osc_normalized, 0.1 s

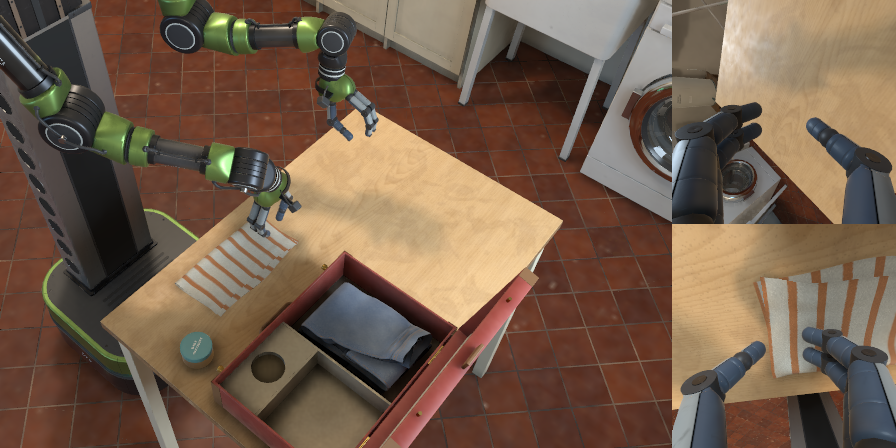R 485 108 43, 0 -6 -100, 0 -100 6, 37, tips 0 -27 146, 12 26 147, -12 26 147. L 520 372 161, 65 0 -76, -74 -25 -63, 45, tips 0 32 146, 12 -30 147, -12 -30 147. Base. Camera 1188 -614 1323, -36 50 -79, 77 63 5

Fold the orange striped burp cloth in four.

[0.000, 0.000, -0.028, 0.000, 0.000, 0.000, 0.42, 0.000, 0.000, 0.000, 0.000, 0.000, 0.000, 0.000, 0.000, 0.000, 0.000, 0.000, 0.000, 0.000, 0.000, 0.000, 0.28, 0.000, 0.000, 0.000, 0.000, 0.000, 0.000, 0.000, 0.000, 0.000, 0.000, 0.000, 0.000]
